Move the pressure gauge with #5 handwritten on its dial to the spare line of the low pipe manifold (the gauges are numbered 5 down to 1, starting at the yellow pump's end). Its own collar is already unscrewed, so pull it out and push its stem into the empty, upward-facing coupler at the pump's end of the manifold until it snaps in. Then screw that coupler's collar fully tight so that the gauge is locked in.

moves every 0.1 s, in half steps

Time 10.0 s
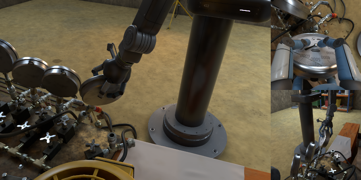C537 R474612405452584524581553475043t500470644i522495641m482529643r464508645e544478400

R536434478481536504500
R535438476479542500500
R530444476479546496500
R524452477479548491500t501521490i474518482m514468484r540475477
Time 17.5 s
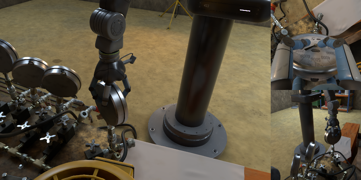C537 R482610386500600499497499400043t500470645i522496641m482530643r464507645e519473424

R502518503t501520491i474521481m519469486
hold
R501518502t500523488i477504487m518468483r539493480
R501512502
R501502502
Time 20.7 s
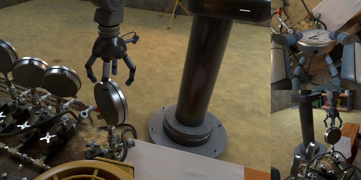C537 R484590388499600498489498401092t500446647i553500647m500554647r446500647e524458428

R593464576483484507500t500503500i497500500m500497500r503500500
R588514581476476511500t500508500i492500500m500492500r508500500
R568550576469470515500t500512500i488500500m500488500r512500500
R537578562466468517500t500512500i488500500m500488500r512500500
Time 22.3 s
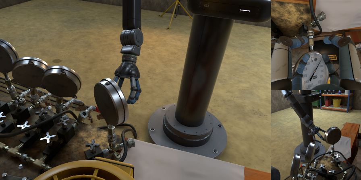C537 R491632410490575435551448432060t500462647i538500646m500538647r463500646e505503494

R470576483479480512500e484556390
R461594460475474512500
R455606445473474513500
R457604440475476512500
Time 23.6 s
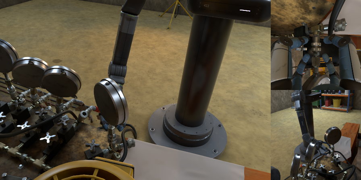C537 R481657397497559419569443456060t500462647i538500646m500538647r463500646e511535465

hold
R499502487t500502500i498500500m500498500r501500500
R499504473t500505499i494500499m500493499r506500499
R499506457t500502500i499500500m500498500r501500500
R499506450t500505499i493500499m500492498r507500499
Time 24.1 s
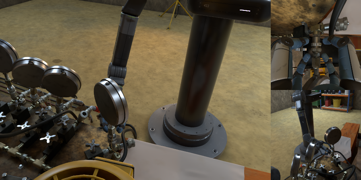C537 R481657395498559419569443456054t500465646i535500646m500535646r465500646e512536463

R501506449t500499501i502500501m500502501r498500501
R499506454498500501500
R500504468m500504501
hold
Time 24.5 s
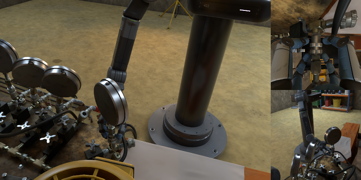C537 R481658388498559419569443456054t500465647i535500647m500534647r465500646e514538459

hold
Rt500504500i497500500m500497500r503500500
Rt500509500i491500500m500491500r508500500
Rt500513500i488500500m500488500r512500500
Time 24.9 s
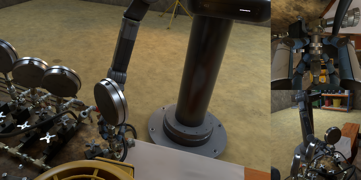C537 R481658386497558419569443456049t500468647i534500647m500533647r466500647e514539458

Rt500513500i488500500m500488500r512500500
Rt500500499i494500500m500490500r512500500
Rt500512494i484500492m500483492r515499493
Rt500523487i468499482m500468481r530499482
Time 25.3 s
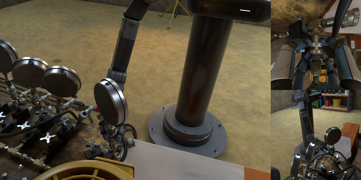C537 R480658387497558419569443456040t500472648i529500648m501528649r472500649e514538458

Rt500531481i458500471m499459470r540500471
R500502500500502500500t500530483i461499475m499460472r539501473
R503500501500510500500i463497477
R503500501497522499500t500527485i464494478m497460472
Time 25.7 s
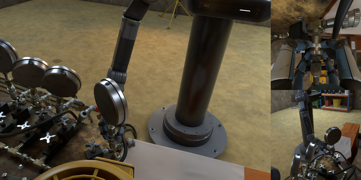C537 R480659386496560420569444455034t500476645i525504645m502526647r474499646e514538458

R505498502497534499500e493500557
R507498501496544500500e496506566
R508498498496550500500i464493478r538503474e500508560
R508498498496554500500e503508537
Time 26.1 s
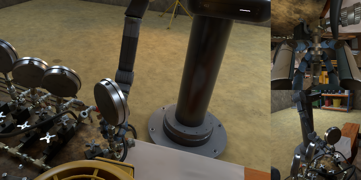C537 R481659386481560422559444442034t500476645i525504645m502526647r474499646e513537466

R507498496495554498500i464492479m496459472e501504511
R507498496496556500500e502500483
R507498496496556500500e500496459
R507498496497556502500i464491479m495460472r538504474e503496441
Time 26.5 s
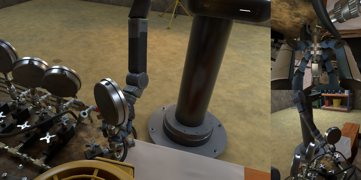C537 R481659386460560430540443428034t500476645i525503645m502526647r474499646e513537466

R506498494497556502500e506496430
R504498495497556502500i463497477m498461473r538501475e511498422
R504498495497556502500e517500417
R504498495498556504500e522502414
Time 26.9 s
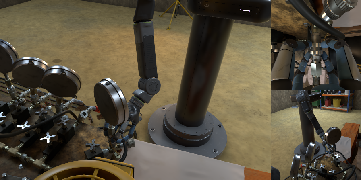C537 R481659386442560445518443420034t500476645i525504645m502526647r474499646e513536454

R503498494498556504500e529504413
R503498494498556504500e535504411
R503498494498556504500e540506413
R502498495498556504500e544506415
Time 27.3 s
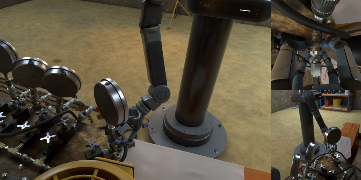C537 R482659386429560464494444417034t500477645i525504644m503526647r474499646e518536441

R501498493498556504500e549508420
R501498493498556504500e552508422
R501498493498556504500e557512426
R499498494498556504500e561516433
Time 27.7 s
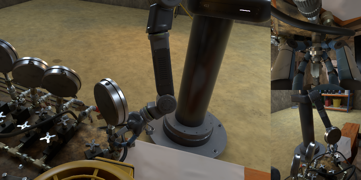C537 R482659386421560486471444422034t500477645i525504644m503526647r475499646e525537429

R499498494498556504500e561522445
R499498494498554505500e565526452
R497498495498548505500e565528456
R497498495498540505500e565522456
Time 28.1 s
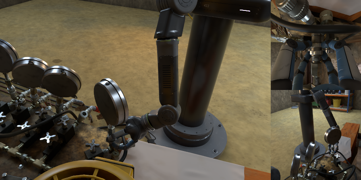C537 R482659385420560508451444433034t500477645i525504644m503526647r475499646e534540421

R498498497498528504500e550514467
hold
hold
R497498499500502504500
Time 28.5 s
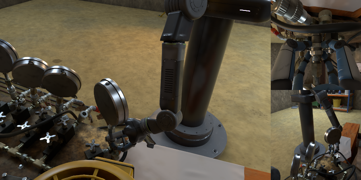C537 R482659385422560517443444440034t500477645i525504644m503526647r475499646e539541417

hold
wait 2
Ri464496478m497461474
Rt500518491i473497486m497470483r528501484
Rt500502498i493497497m497491494r508501495
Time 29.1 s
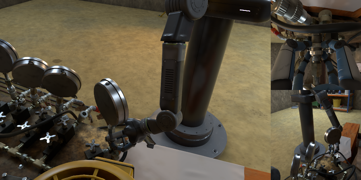C537 R482659385422560518443444440034t500477645i525504645m503526647r475499646e539541417

Rt500490501i508497501m497507499r492501500
Rt500488502i511497502m497509500r490501500
Rt500489502i511496502m496510500r490502500
Ri508497502m498507501r494501501
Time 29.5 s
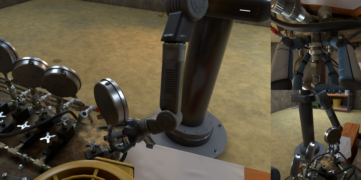C537 R481658385421559518444443440052t500465647i534501646m500533646r466500646e540541417

Rt500499500i502499500m500502500r498500500
Rt500501500
R501500502500490500500t500502500r501500500
R501500502500480500500i499500500m500499500
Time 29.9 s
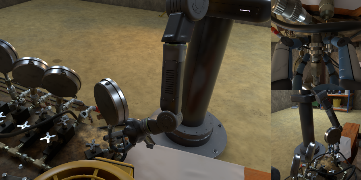C537 R481658385421558518444443440056t500464647i536500646m500536646r464500646e540541417

R499500503500466500500
R500500504500456500500
R499500507500450500500
R500500509500448500500
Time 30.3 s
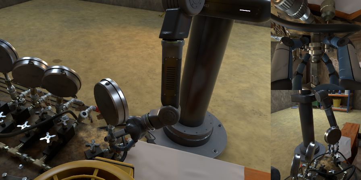C537 R481658385419558501458442430054t500465647i535500646m500535646r465500646e536536416

R500500509500446500500
R500500509502446499500
R499500507502446499500
R499502507502446499500
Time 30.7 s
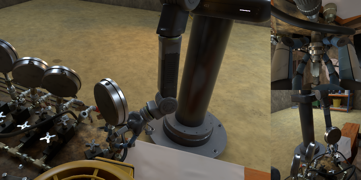C537 R481658386422558479479443421054t500465647i535500646m500535646r465500646e533532416

R498500505500444500500
R497500506500444500500e481494515
R497500506499444498500
R497500506499446498500
